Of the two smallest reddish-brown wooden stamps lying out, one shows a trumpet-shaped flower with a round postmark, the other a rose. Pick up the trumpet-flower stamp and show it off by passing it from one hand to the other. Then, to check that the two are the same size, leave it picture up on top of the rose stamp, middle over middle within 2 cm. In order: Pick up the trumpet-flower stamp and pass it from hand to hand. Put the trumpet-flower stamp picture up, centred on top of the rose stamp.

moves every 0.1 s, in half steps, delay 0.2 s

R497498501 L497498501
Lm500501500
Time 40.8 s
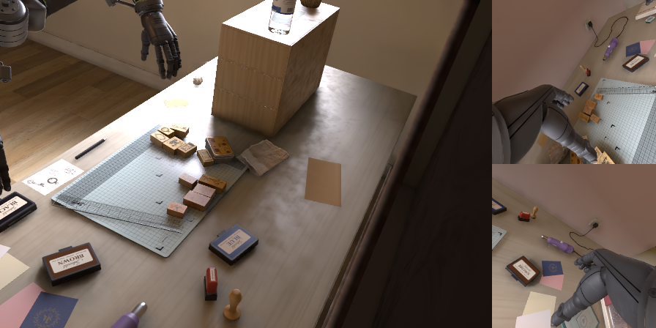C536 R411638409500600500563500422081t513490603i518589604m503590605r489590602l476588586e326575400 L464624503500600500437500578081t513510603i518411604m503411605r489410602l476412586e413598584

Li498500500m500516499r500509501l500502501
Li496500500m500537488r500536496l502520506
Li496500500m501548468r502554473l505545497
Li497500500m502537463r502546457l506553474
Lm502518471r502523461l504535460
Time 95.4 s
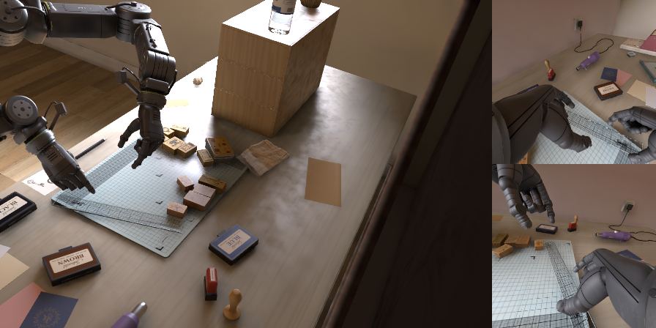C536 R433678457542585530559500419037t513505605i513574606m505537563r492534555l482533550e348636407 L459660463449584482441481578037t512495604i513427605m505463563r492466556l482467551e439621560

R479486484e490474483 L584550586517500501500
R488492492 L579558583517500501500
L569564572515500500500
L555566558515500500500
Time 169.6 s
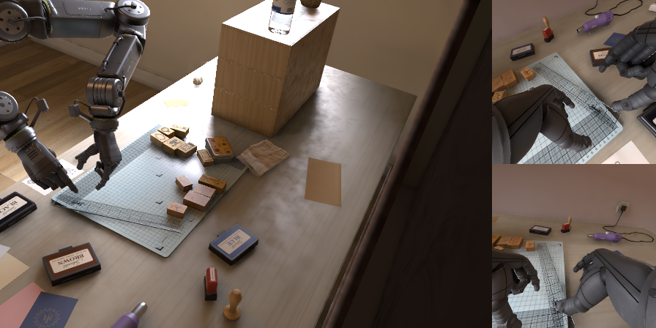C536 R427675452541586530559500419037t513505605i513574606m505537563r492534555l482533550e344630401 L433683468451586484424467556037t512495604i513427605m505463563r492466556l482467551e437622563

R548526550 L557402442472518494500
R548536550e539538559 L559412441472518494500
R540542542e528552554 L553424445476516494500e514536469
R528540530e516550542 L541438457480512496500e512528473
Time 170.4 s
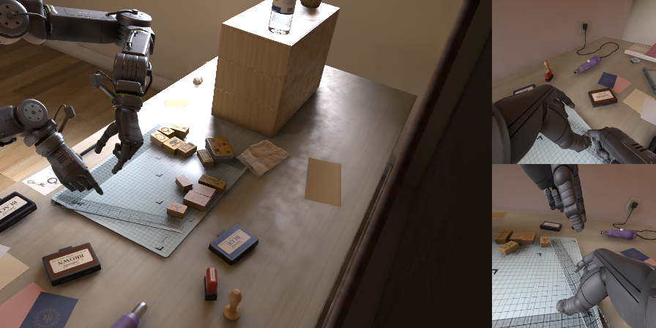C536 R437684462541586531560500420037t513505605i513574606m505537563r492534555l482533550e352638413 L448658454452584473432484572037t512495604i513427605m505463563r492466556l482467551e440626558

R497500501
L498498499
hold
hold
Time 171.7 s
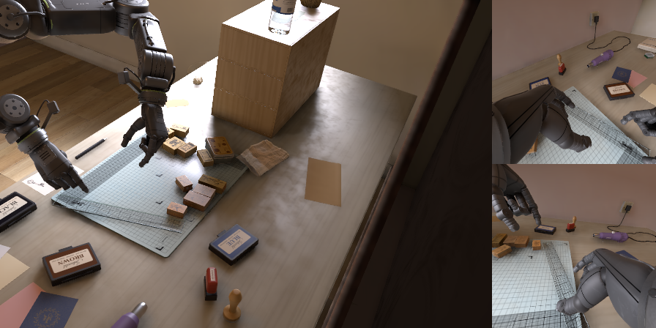C536 R430677455542585531560499420037t513505605i513574606m505537563r492534555l482533550e346635405 L461661467451584476429478568037t512495604i513427605m505463563r492466556l482467551e437617563

R489492491 L575558582516488503500
L563564570516488503500
L552564556514490502500
L535556540513494501500
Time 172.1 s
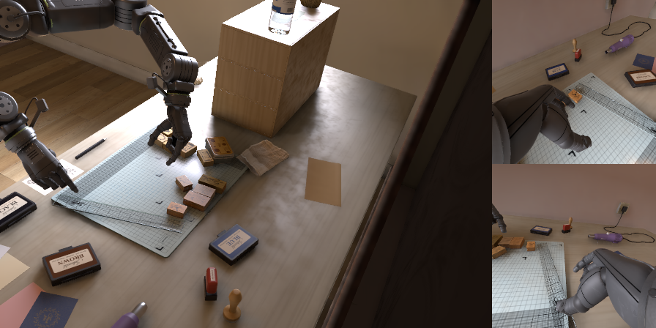C536 R426675452542586531560499420037t513505605i513574606m505537563r492534555l482533550e344630401 L474669480450585480427471562037t512495604i513427605m505463563r492466556l482467551e436614565

L521546527508496501500
L511528516
hold
hold
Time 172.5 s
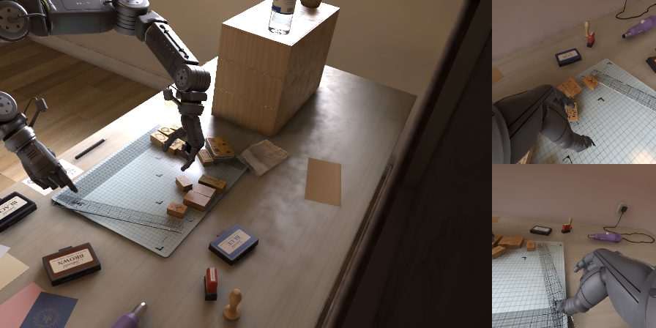C536 R426674452542586531560499420037t513505605i513574606m505537563r492534555l482533550e344629400 L482678488450585484425466556037t512495604i513427605m505463563r492466556l482467551e437618564

hold
hold
L496506498501500498500
L496516498
L496524498
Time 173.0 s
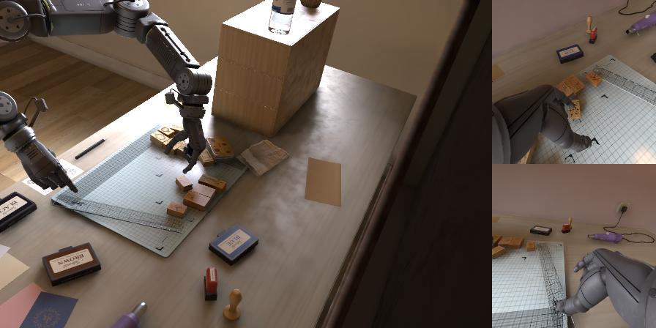C536 R426674452542586531560499420037t513505605i513574606m505537563r492534555l482533550e344629400 L482680489450585484424466556037t512495604i513427605m505463563r492466556l482467551e437619563

L497526501
L497524501
L497520501
hold
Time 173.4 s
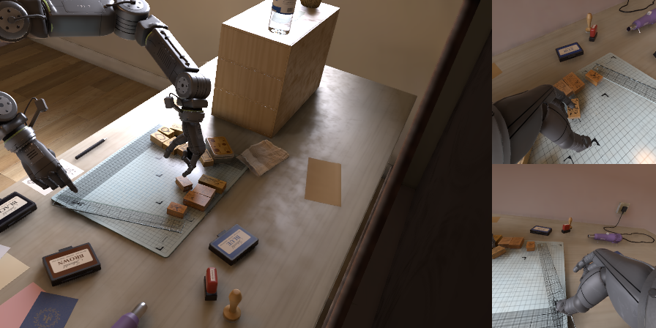C536 R426674452542586531560500420037t513505605i513574606m505537563r492534555l482533550e344629400 L482683489450585484424466555037t512495604i513427605m505463563r492466556l482467551e437620563

L496506500
L488504497i500499500
L479502493
L462502487
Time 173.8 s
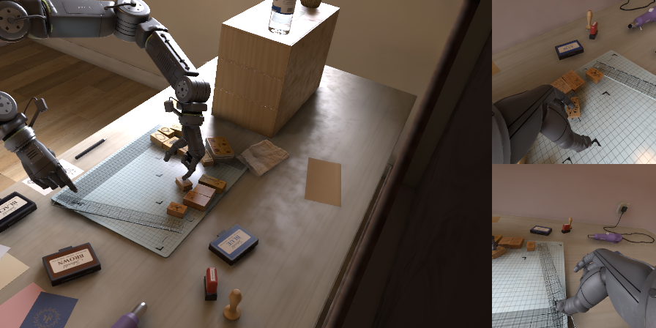C536 R426674452542586531560499420037t513505605i513574606m505537563r492534555l482533550e344629400 L482685489451585484424466555037t512495604i513427605m505463563r492466556l482467551e438621563

L449502482
L434502477
L425504473i499498500
L421500471
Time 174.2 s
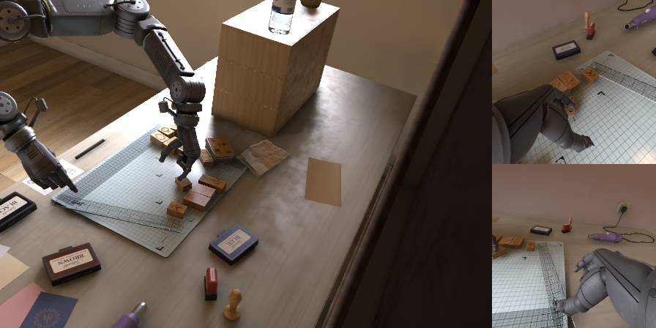C536 R426674452542586531560499420037t513505605i513574606m505537563r492534555l482533550e344630400 L478685487451586484424467555037t512495604i513427605m505463563r492466556l482467551e437619563

L419498470i499500500
L417496470i500501500
L417498470
L417498470
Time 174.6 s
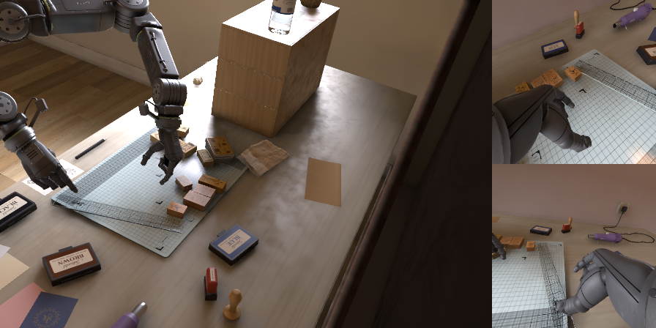C536 R426674452542586531560499420037t513505605i513574606m505537563r492534555l482533550e344629400 L467686482451586484424466555038t512495604i512426605m505463563r492466556l482467551e436616565

L417498470
L417498470
L418498468
L418498468
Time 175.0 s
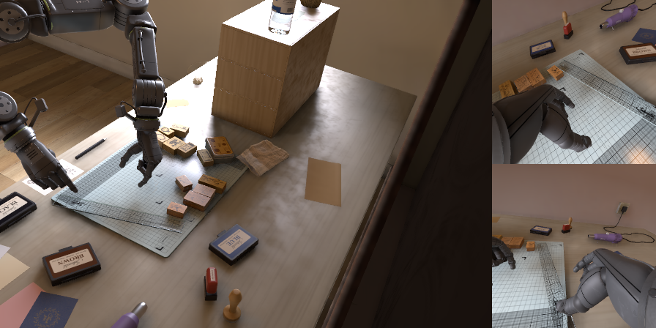C536 R426674452542586531560500420037t513505605i513574606m505537563r492534555l482533550e344629400 L455686477451586485424466555037t512495604i512427605m505463563r492466556l482467551e436615565

L420498469
L425498471
L436498476
L449498482
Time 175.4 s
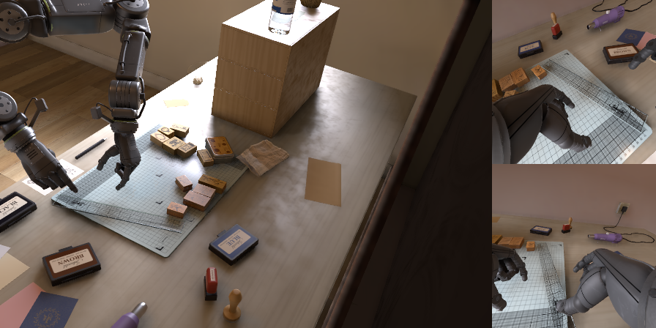C536 R426674452542586531560500420037t513505605i513574606m505537563r492534555l482533550e344629400 L442686472450585485424466555037t512495604i512427605m505463563r492466556l482467551e437618564

L464496488
L478478490
R499500502 L493456490498500499500
R509502510e516490514 L513426482492506499500
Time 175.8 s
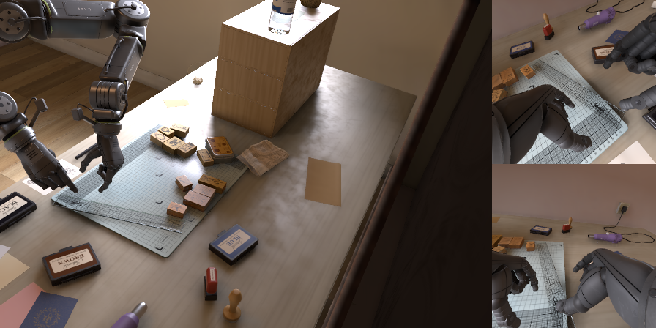C536 R426674452542586531560500420037t513505605i513574606m505537563r492534555l482533550e344629400 L434686469450585484424466555037t512495604i512427605m505463563r492466556l482467551e437623563

R521506522e524498524 L529406469485512495500
R538516539e538514543 L547398453476516494500
R550526549e543530556 L558402443472518494500
R550538549502500501500e538546561 L559412441472518494500
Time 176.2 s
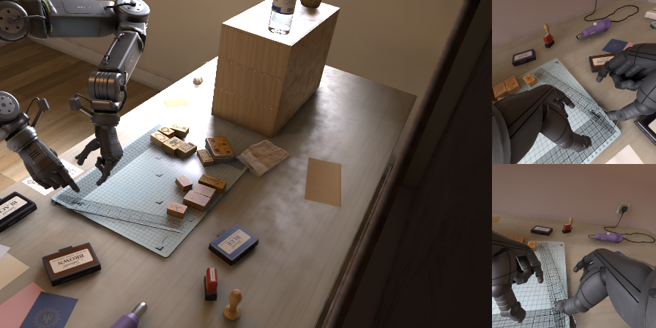C536 R428675453542586531560499420037t513505605i513574606m505537563r492534555l482533550e345629402 L435677466451585483425468558037t512495604i512427605m505463563r492466556l482467551e438621563

R543542541e528554556 L555424446474516495500
R526540529e516550542 L541438457480512496500
R514534517 L527452468485508495500
R507522510 L514470482
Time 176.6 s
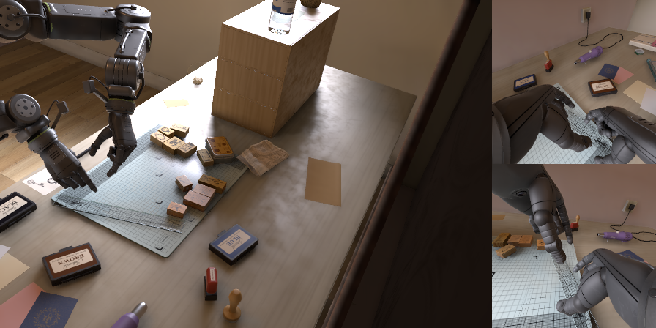C536 R435680460541586531560500420037t513505605i513574606m505537563r492534555l482533550e351634410 L444663457452584476430480569037t512495604i512427605m505463563r492466556l482467551e439625559

hold
hold
R497500501
hold
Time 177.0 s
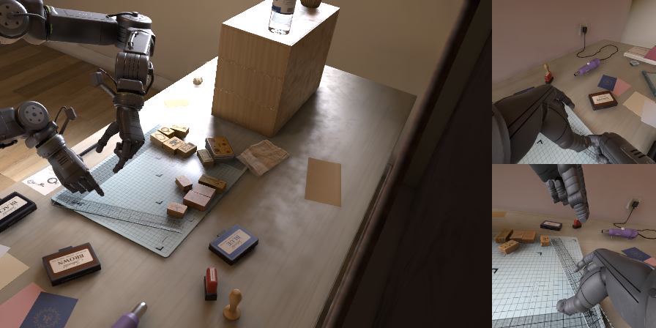C536 R438684462541586531560501420037t513505605i513574606m505537563r492534555l482533550e352639414 L448657453452583472432485572037t512495604i512427605m505463563r492466556l482467551e440628557

hold
R490486493 L511502514502498501500
R482474487 L526504529505496502500
R466462474 L551512553510494502500
R454456460 L567516571512492503500
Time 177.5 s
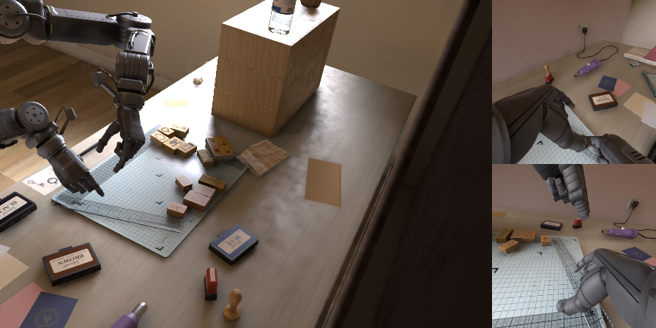C536 R437684462541586531560500420037t513505605i513574606m505537563r492534555l482533550e352639414 L449657454452583472432486572037t512495604i512427605m505463563r492466556l482467551e440627557

R449458453 L579524583514492502500
R451462454e466466450 L584528588516490503500
R457472463e472464459 L583534589516490503500
R468478473e481462470 L584540588516490503500
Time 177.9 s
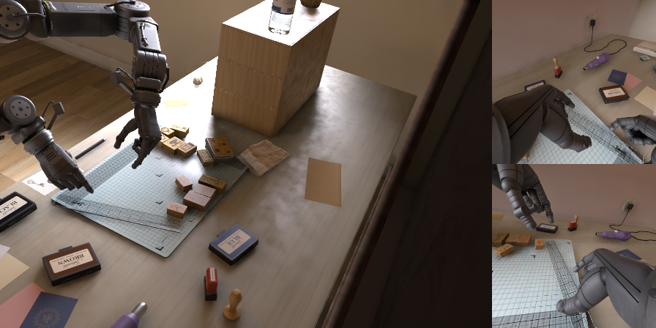C536 R432678457541585531560500420037t513505605i513574606m505537563r492534555l482533550e348636407 L458660463452584475430480569037t512495604i512427605m505463563r492466556l482467551e438620562

R479486484 L580550586516490503500
L576558580516490503500
L565564571516490503500
L552564556514490502500
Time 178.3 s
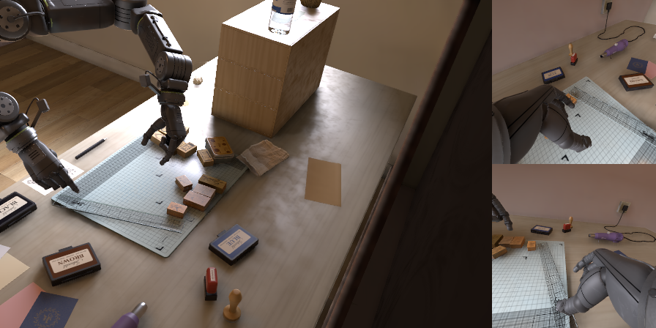C536 R426675452541586531560500420037t513505605i513574606m505537563r492534555l482533550e344630401 L471666477451585479427473563037t512495604i512427605m505463563r492466556l482467551e436614565

L535558540
L521546527508496501500
L511528516
hold
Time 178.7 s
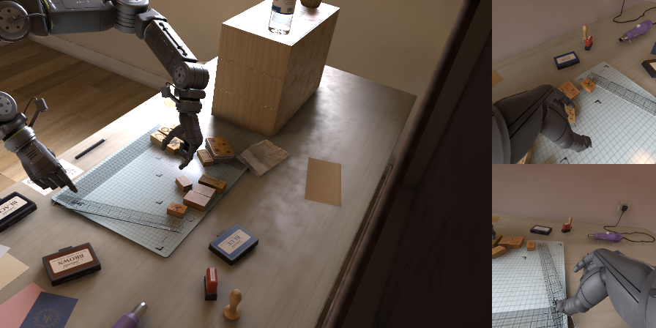C536 R426674452541586531560500420037t513505605i513574606m505537563r492534555l482533550e344630400 L480676487450585483425467557037t512495604i512427605m505463563r492466556l482467551e437617564

hold
hold
hold
L498508499501498498500
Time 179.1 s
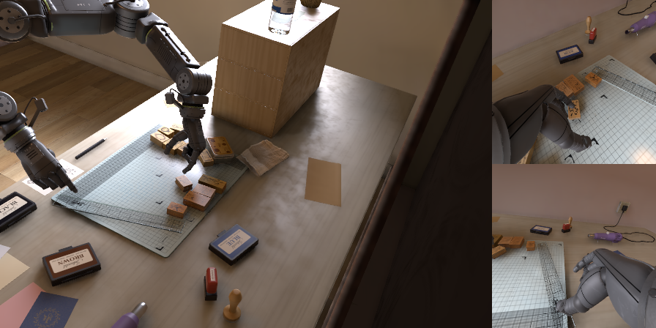C536 R426674452541586531560500420037t513505605i513574606m505537563r492534555l482533550e344630400 L482680489450585484425466556037t512495604i512427605m505463563r492466556l482467551e437619563

L498516499
L497524501
L497526501
L497524501
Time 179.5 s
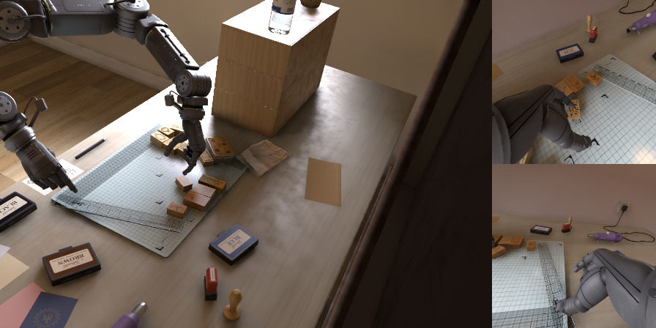C536 R426674452541586531560500420037t513505605i513574606m505537563r492534555l482533550e344630400 L482682489450585484424466555037t512495604i512427605m505463563r492466556l482467551e437619563

L496520500
hold
hold
L488504497i500499500
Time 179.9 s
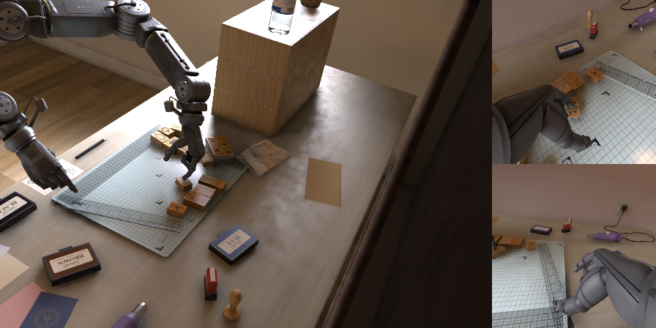C536 R426674452541586531560500420037t513505605i513574606m505537563r492534555l482533550e344630400 L482685489450585484424466555037t512495604i512427605m505463563r492466556l482467551e437621563

L478504495
L462504487
L447504481
L434504477i500498500
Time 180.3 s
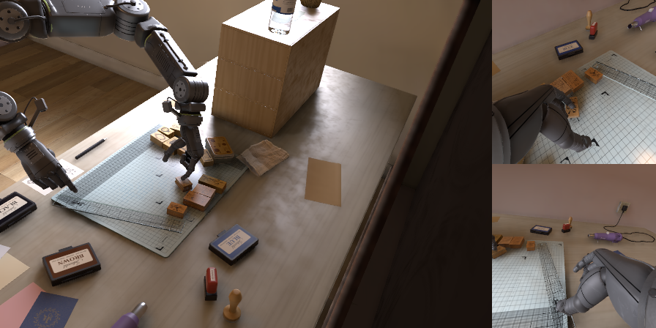C536 R426674452541586531560500420037t513505605i513574606m505537563r492534555l482533550e344630400 L481685488451586484423467555037t512495604i513427605m505463563r492466556l482467551e437620563

L425504473
L421498471
L417496470i500501500
L417496470i500501500
